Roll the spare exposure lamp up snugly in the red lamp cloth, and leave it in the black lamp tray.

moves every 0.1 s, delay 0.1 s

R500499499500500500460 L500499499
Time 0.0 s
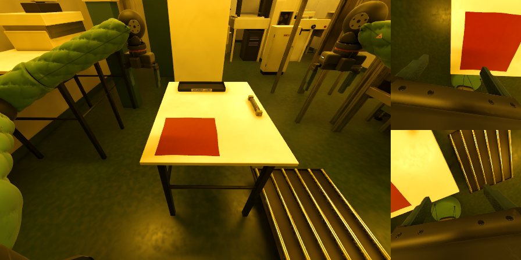C540 R621564383500600500598500480110e677561283 L444569406500600500598500480110e346558339

R497503507500500500460e495496509
R494510520500499500460e492487515
R489519536500498500477e489476522
R486527547500497500500e483470528 Le504505504
R485530555501496500500e476476537
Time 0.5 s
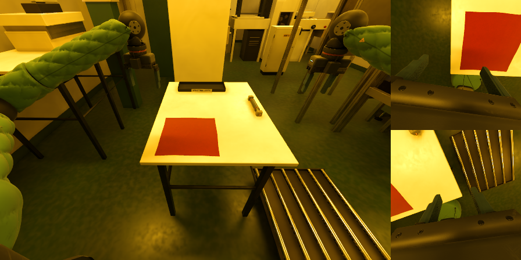C540 R618571393500600499598500482062e675556286 L444569407500600500598500480110e346558340

R485530557501496500500e470493543
R484530556501497500500
R484533557501497500500
R484531558501497500500
R484531557502496500500
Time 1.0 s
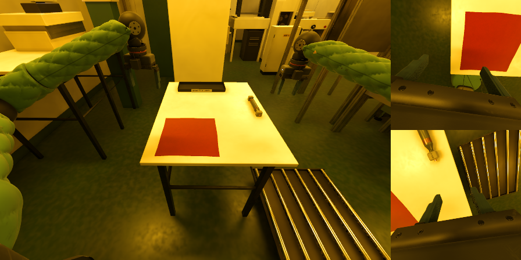C541 R610588423500600499599500488062e661553306 L444570406500600500598500480110e346558339

R484532557502496500500
R484532557501497499500
R484531556501497499500
R484531555501497499500
R488527547501497500500
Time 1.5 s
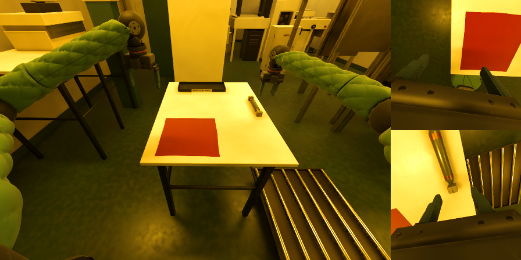C541 R602605452500600499600500494062e637557328 L444570406500600500598500480110e346558338

R490520536
R495511521502498500500
R498503507
hold
hold
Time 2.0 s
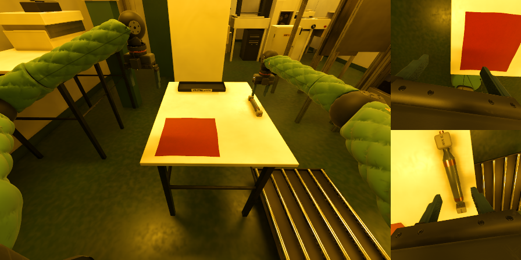C541 R599612466500600500600500497062e617559339 L444570406500600500598500480110e347558338

R499502499 L500498499500500500460
R498513498 L500499499500500500460
R498525496500501500500 L501499499500500500460
R499531495 L501498499500500500460
R500531496 L501497499500500500460
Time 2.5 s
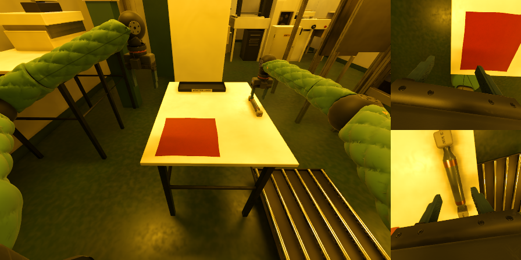C541 R598619465500600500600500497062e617562339 L444570406500600500598500480076e347558338

R500528498 L501498498500500500460
R500526498 L501498498500500500460
R500516498
R501505498
hold
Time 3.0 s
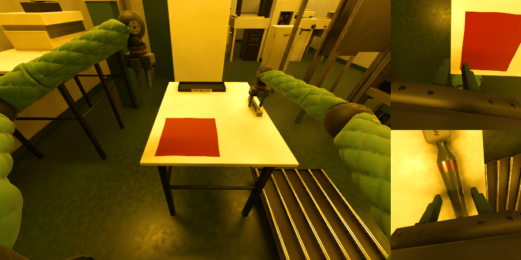C541 R598632465500600500600500497062e617569339 L444570406500600500598500480027e347558338

hold
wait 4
L501497498
hold
L501497498
hold
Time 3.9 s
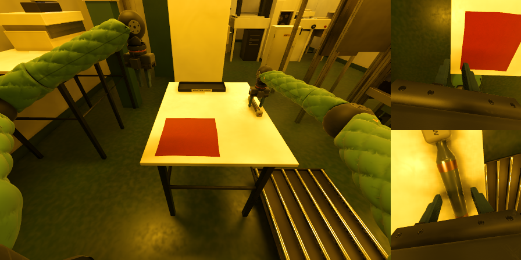C541 R598632465500600500600500497062e617569339 L444570406500600500598500480027e347558338

L501498498
R500498498500500500460
R500498498500500500460
R500498498500500500460
R501498498500500500460
R501499498500500500490
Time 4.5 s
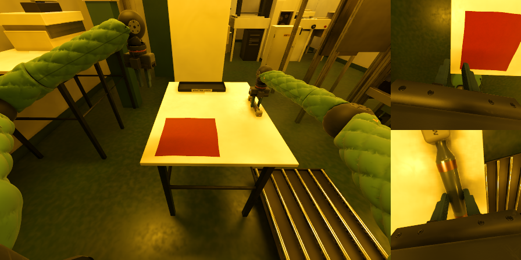C541 R598632465500600500600500497031e617569339 L444570405500600500598500480027e347558338

R501498498500500500490
R500497498500500500490 L501498499
R498485498 L502500501501503500500
R495470496 L503504503501506500500e504499504
R482465487501507500500 L503507505500509500500e505495505
R466470477501516500500 L503508507500511500500e504491505
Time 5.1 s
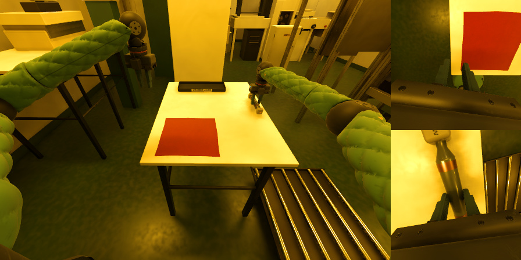C541 R596624464500600500600500496031e618566338 L445571406500600500597500475027e347557338

R453483469500522500500 L505510509500514500500
R445492466499523501500 L505513511500517500500
R441499463499524501500 L505518513500519500500
R440500463499525501500 L506517514501520500500e509500509
R441499462500525501500 L507517514501520500500e511498510
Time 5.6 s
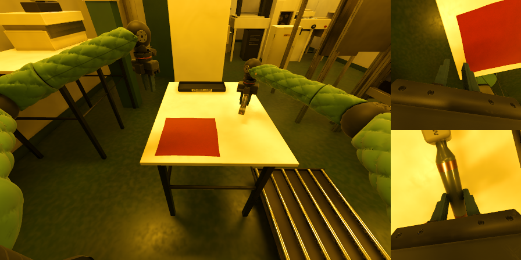C541 R570619448501600500591499458031e626566334 L447578413500600500586500449027e348556340

R442498462500525501500 L506515513501520500500
R442497462500525501500 L507517514500520500500
R441498463499525501500 L506517514500520500500
R440499463499525500500 L506517514500520500500
R441499463500525500500 L506517514501520500500
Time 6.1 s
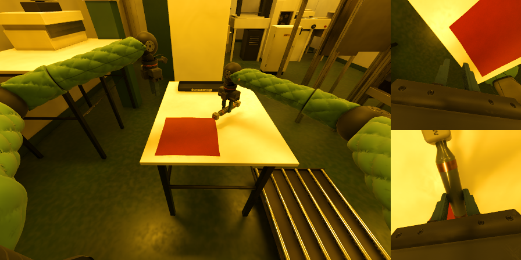C541 R541618430500600500564500423031e625569334 L450587421500600500562499422027e352557343

R440499462500525500500 L506517514501520500500
R442498463500525501500 L506516514501520500500
R442498463500524501500 L507516514500520500500
R442498463500524500500 L507517513500520500500e516507512
R446502466500523500500 L505516512501519500500e512506509
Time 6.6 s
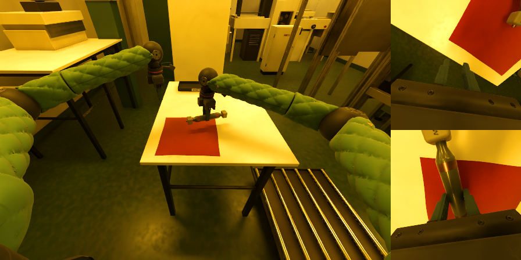C541 R511618411500600500525500403031e616573339 L453597428500600499530499405027e357561347

R451506469500523501500 L505514512501517500500
R467513478500516501500 L505511510500515500500
R482516487 L505509508500512500500
R493522494 L503507506501510500500
R498523497500500500500 L503505504501507500500
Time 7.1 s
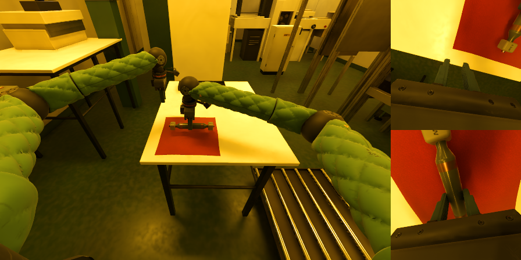C541 R492624400500600500498500400031e605578342 L455604434500600499503499400027e361562350

R500516498 L502502503501505500500
hold
R501499499 L501498499500500500500
hold
hold
hold
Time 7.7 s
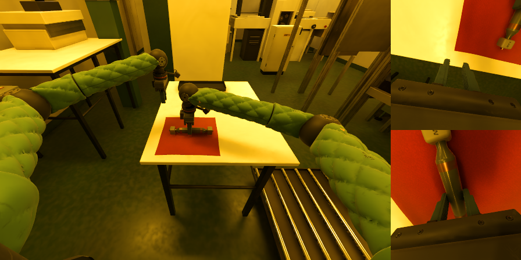C541 R492630400500600500498500400031e604582342 L455605435500600500498500400027e362563351

R500499499500500500517
hold
hold
R501498499
R501493499 L502499499
R501480499 L505504498
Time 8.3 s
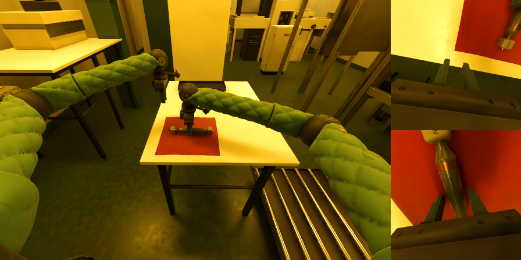C541 R492630400500600500498500400048e604582342 L456605435500600500498500400027e362563351

R504470503 L508509497
R510470512 L510513497
R518479522 L512515498
R524493530 L513516498
R528502535 L513516497
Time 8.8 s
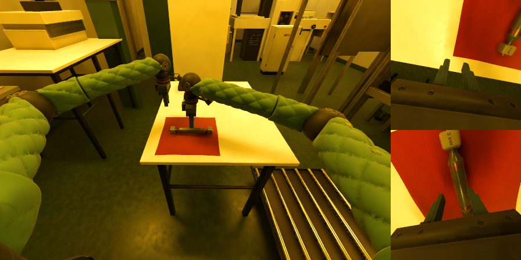C541 R495620405500600500498500400048e605575343 L459611435500600500498500400027e364565352

R529507535 L512516497e511508506
R529506536 L512516497
R529506535 L512515497
R528506533 L511514497
R524505529 L509511498
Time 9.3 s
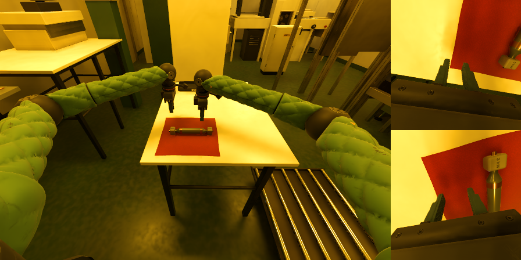C541 R510623423500600499498499400048e607575342 L465621434500600500498500400027e367570354

R518503522 L507508498
R510501511
L502499498
hold
hold
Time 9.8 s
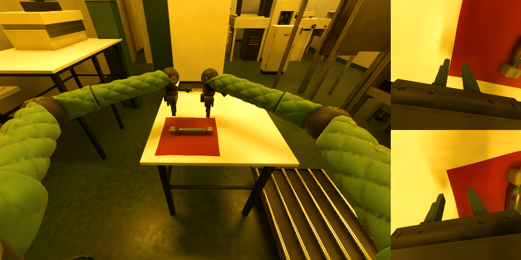C541 R517625433500600500498500400048e606574342 L468625433500600500498500400027e369572354

R500498499
hold
R500497498
hold
hold
R501498499
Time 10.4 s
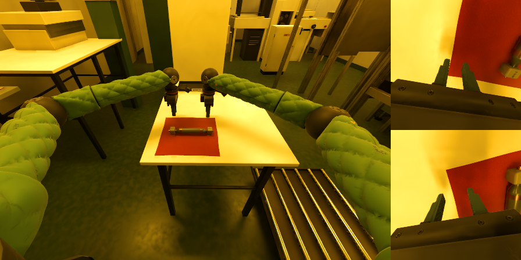C541 R517625433500600500498500400048e606574342 L468625433500600500498500400027e369572354

hold
R501498499500500500478 L501499499
R501504500 L501505500
R501512502 L500512500
R501515502 L500514500
R500511501 L500511499
R500507499 L501508498
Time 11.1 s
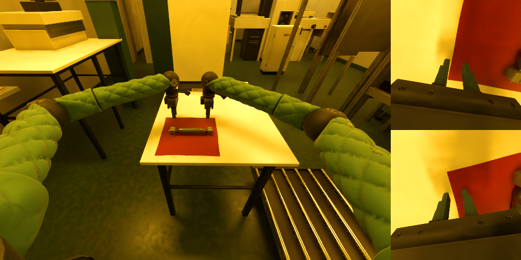C541 R517630433500600500498500400026e606576342 L468630434501600500498500400027e369574354

R500506499 L501507498
R501504499 L501504499
hold
hold
hold
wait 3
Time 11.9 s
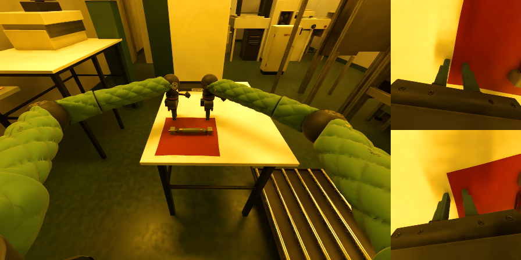C541 R517633434500600500498500400026e605577342 L468633434500600500498500400027e369575354

R501499498
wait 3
R500499499 L501500499
R500500499 L501501499
hold
R501500499
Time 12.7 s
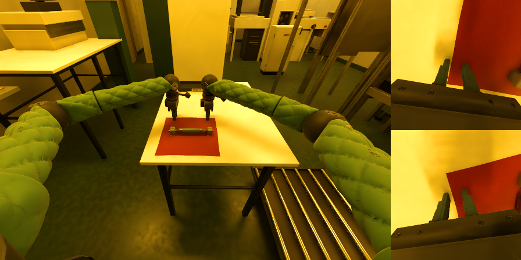C541 R517633433500600500498500400026e606578342 L468633434501600500498500400027e369575354

R501499499
hold
hold
R501500499 L500500499
R501501499 L500501499
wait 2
R501500499500500500474 L500501499500500501473
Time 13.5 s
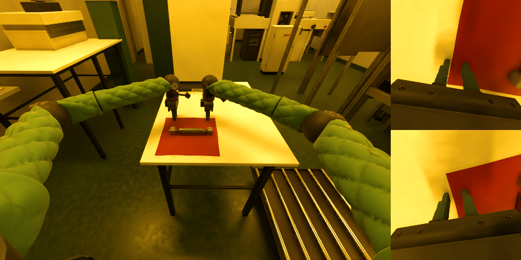C541 R517633434500600500498500400026e605578342 L468633434501600500498500400027e369576354

hold
hold
hold
hold
hold
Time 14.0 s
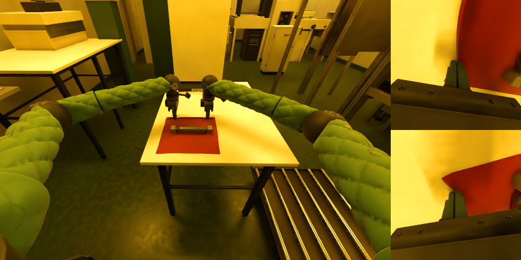C541 R517633434500600500498500400002e605578342 L468633434500600500498500400002e370576355

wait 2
R503485493 L503486493e502495502
R505471486 L505472486e499490501
R506461477 L506461477e497488500
R505462469 L505462470500500500500e493489497
R503468461 L503468462
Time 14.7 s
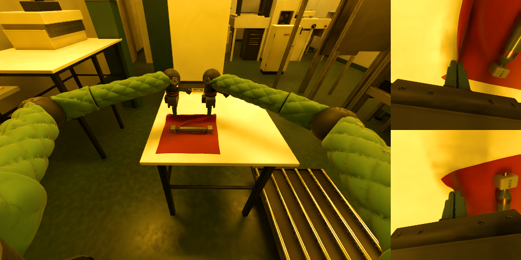C541 R519623427500600500498500400002e611574340 L470623427500600500498500400002e368571353

R501477455 L501477455
R500487451 L500487451
R500496451 L500495452
R501504453 L500504453
R501509456e513517490 L500509456e488506490
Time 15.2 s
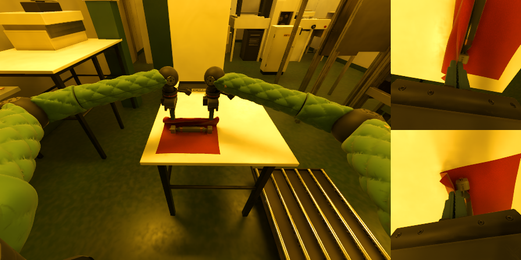C541 R519615404500600501498501400002e623572335 L470615405500600501498501400002e359569348

R500512464 L500512464e493507493
R500513472 L500512473e495506495
R500513477 L501513478
R500513480 L501512482
R501507488 L501507488
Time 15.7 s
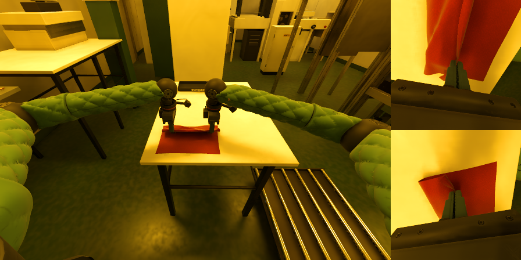C541 R519622389500600500498500400002e630578331 L470622390500600500498500400002e353570343

hold
hold
L500498499
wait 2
R500498499500500500540 L501498499500500500540
R501498499500500500540 L501498499500500500540
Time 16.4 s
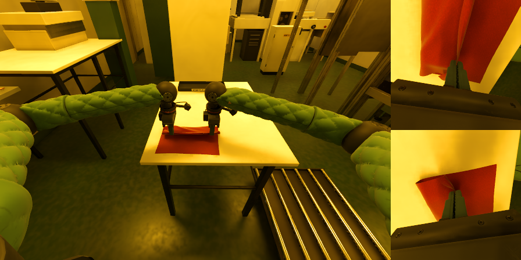C541 R519623387500600500498500400002e631579330 L470623388500600500498500400002e352571343

R501499499500500500540 L501499499500500500540
R501499499500500500540 L501499499500500500535
R500499499500500500527
L500498499
hold
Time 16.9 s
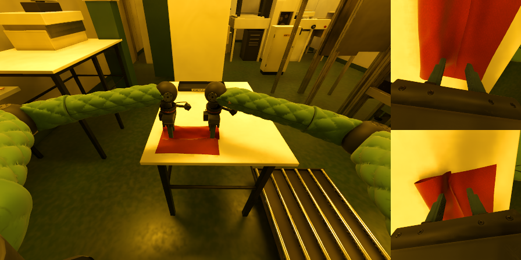C541 R519623387500600499498499400054e631579330 L470623388500600500498500400045e352572343

hold
R501498501 L501498501
R501497510 L501497510
R501496520 L501496519
R500496526 L501496526
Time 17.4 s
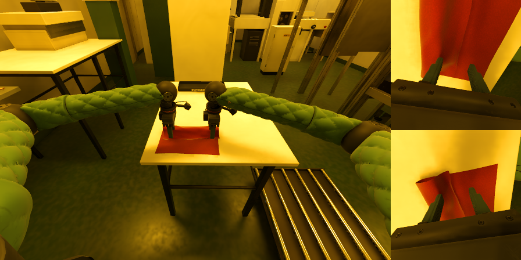C540 R519623389500600499498499400054e630579330 L470623389500600500498500400054e353572343

R500497526 L501497526
R500500522 L501500521
R501505516 L501505515
R501511507 L500510507
R501513501501500500500 L500513502
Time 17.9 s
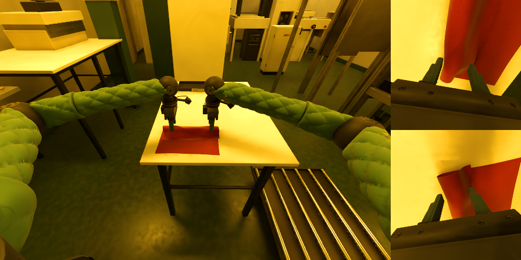C541 R519623401500600499498499400054e625578333 L470623401500600499498499400054e357572346

R501509499 L500509499
L501502499
hold
hold
hold
R500499499500500500460 L501498499500500500460
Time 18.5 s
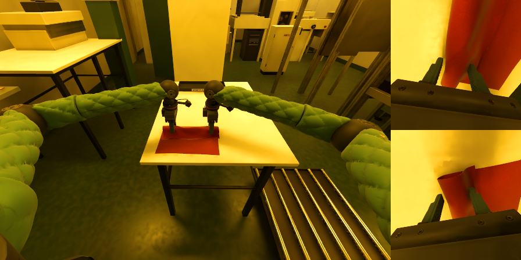C541 R519627401500600500498500400054e625580333 L470627402500600500498500400054e357574346

R500499499500500500460 L501498499500500500460
R500498499500500500490 L500498499501500500460
R501498499500500500490 L500498499501500500490
R501498499500500500490 L500499499500500500490
R501499499500500500490 L501499499500500500490
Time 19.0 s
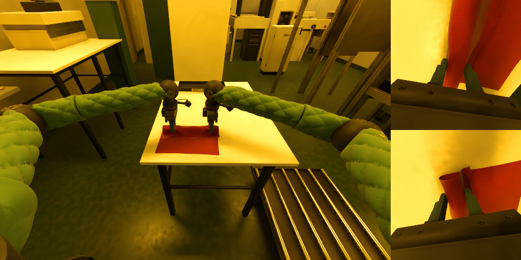C541 R519627401500600500498500400036e625580333 L470627402500600500498500400036e357574346

R501498499500500500490 L501498499500500500490
R501498499500500500490
R500498500503500500490 L501498499503500500500
R500495500512500500500 L500495500511500500500e497496498
R500493501521499500500 L500492501521499500500
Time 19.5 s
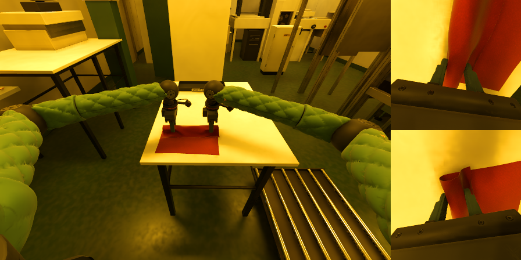C541 R519627401501600502498502400036e625579333 L470627402500600503499503400036e357574345

R501492502530499500500 L500492502530499500500
R501494502536499500500 L501495502536500500500
R501498503538500500500 L501497503538500500500e488506488
R501500503539500500500e517506487 L500499503539500500500
R500501503537500500500e511502492 L500501503537500500500e494515491
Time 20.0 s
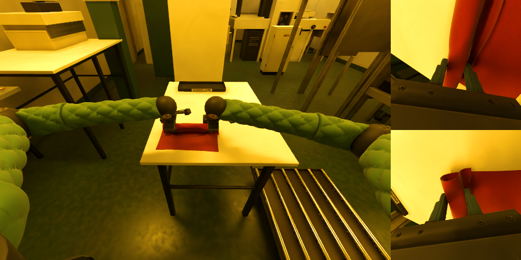C540 R519626404501583556499556417036e635580327 L470625404500582557499557418036e349574340

R500502502532500500500 L501503502532500500500
R500501501520500500500 L501502501520500500500
R500501499509499500500 L501500499509500500500
L501499499
hold
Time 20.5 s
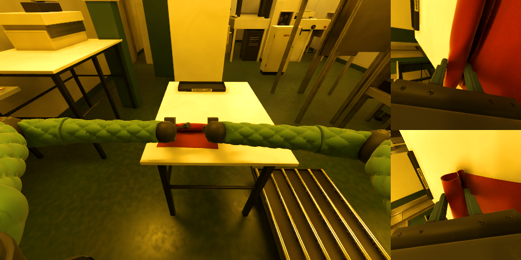C540 R519627405501556583500583444036e639583324 L470626405501556583499583444036e347579336

hold
R500499499499500500518 L501499499499500500518
hold
R500499499500500500500
L500499499500500500500
hold
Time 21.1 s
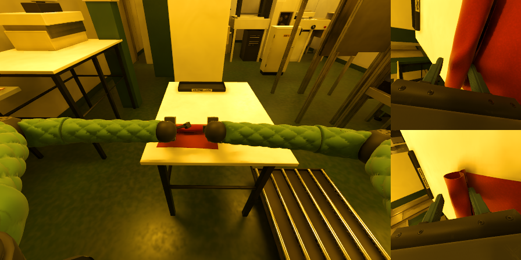C540 R519626405501556583500583444053e639583324 L470626405501556583499583444053e347579337

hold
R501500499 L500500499
R501496498 L500496498
R501494493 L500494493
R501492485 L500492485
R501492480494500500500e502492500 L500491480494500500500
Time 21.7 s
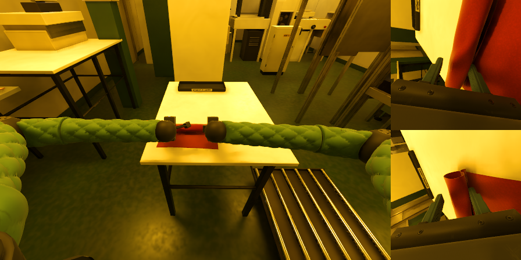C540 R519625404501556583500583444054e639582323 L470625404501556583499583444054e347579336

R501491480483500500500 L501491480483500500500
R501492488472501500500 L500492488472500500500
R501495498466500500500 L501496498466500500500
R500497506462500501500 L501497506463500500500
R500496509460500501500 L501496509461500501500
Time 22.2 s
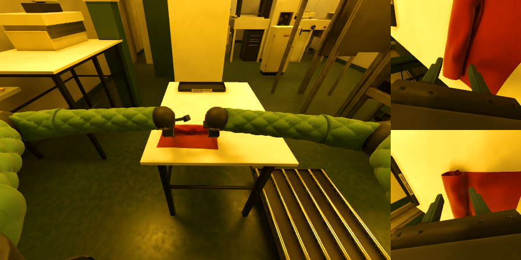C540 R519623397501580560500560420054e638575326 L470623398501580560499560420054e347574338

R500498508463500501500 L501497509463500500500
R500501507468500501500 L502501507467500500500
R500507505475500500500 L502507505475500500500
R501513502487500500500 L501513502487500500500
R501514499495500500500 L500513499495500500500
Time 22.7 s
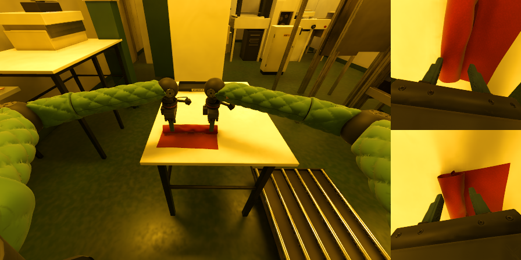C541 R519624401500600504499504400054e627571333 L470624402500600505499505400054e356571345

R501507498 L500507498
hold
hold
hold
hold
hold
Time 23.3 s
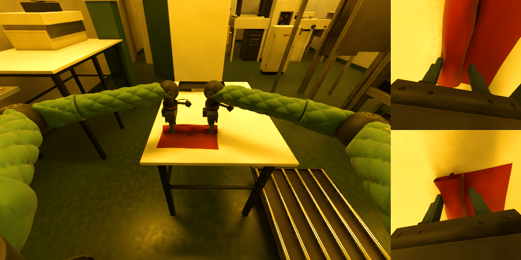C541 R519628401500600500499500400054e626574334 L470628402500600500499500400054e357573346

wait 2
R501499499500500500460 L500498500500500500460
R501499499500500500460 L500498500500500500460
R501499499500500500460 L501498499500500500460
R500498499500500500460 L501499499500500500490
R500498499500500500490 L501499499500500500490
R500498499500500500490 L501499499500500500490
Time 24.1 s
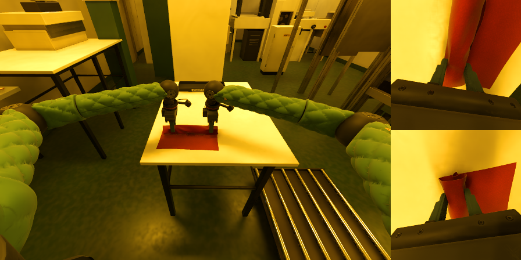C541 R519628401500600499499499400036e626574334 L470628402500600500499500400036e357573346

R500497499505500500490 L501497499504500500490
R500494500513500500500 L501494500513500500500
R501492500523500500500 L501493501523500500500
R501493501532500500500 L500493502532500500500
R501496502537500500500 L500495502537500500500
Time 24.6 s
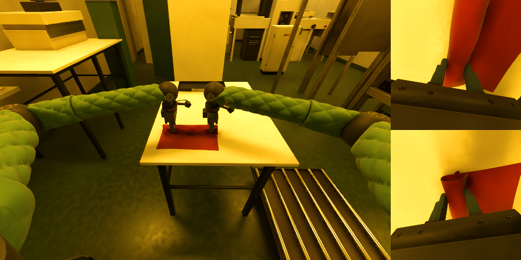C541 R519626402501599516499516401036e629572331 L470626402500599517499517401036e354573343

R500498503539500500500e517506488 L500498503539499500500e487504488
R501499504538500500500e512498492 L501500503538500500500
R501502504537499500500e507504494 L500502503536500500500
R500502502531499500500 L501503501531500499500
R500502500518500500500 L501502500518500500500
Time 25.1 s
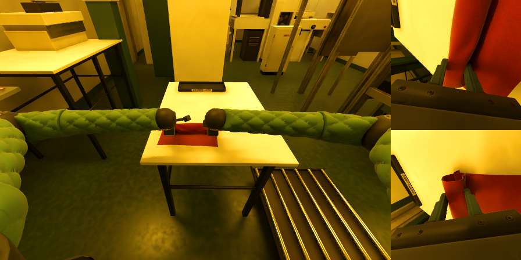C540 R519626404501568573500573432036e638572327 L470626405500568573499573432036e347576338

hold
R500499499
hold
R500499499500500500518 L501499500500500500518
hold
hold
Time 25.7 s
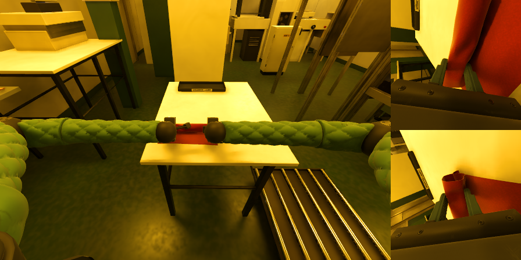C540 R519626405501556583500583444036e638576326 L470626405500556583499583444036e347580337

L500501498
R501502499
R501499498 L500499498
R501496497 L500496497499500500500
R501494492 L500494492
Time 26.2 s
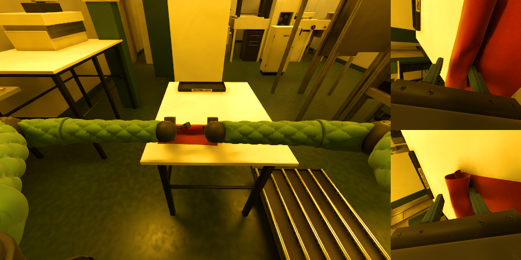C540 R519626405501556583500583444053e638576326 L470626405501555583499583445053e347580337

R501492484 L500492484e499496500
R501491480492500501500 L500491480492500500500
R501491480480500501500 L501491480480500500500
R501493489470500500500 L500493489470500501500e505488507
R500496500465500500500 L500496500465500501500e509490511
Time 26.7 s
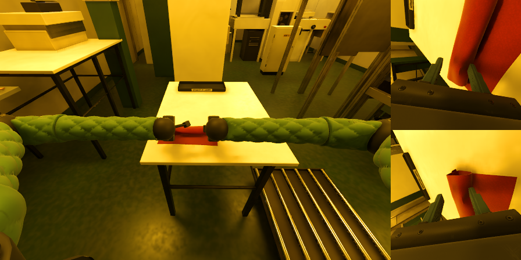C540 R519623398501566575499575434054e640572325 L470623398501566575500575434054e346576336

R500497507462500500500 L501497507462500500500
R500497509461500500500 L501497510461500500500
R501498509463500501500 L502498509463500500500
R500502507469500501500 L502501507469500500500
R500508503479500501500 L501508503478500500500
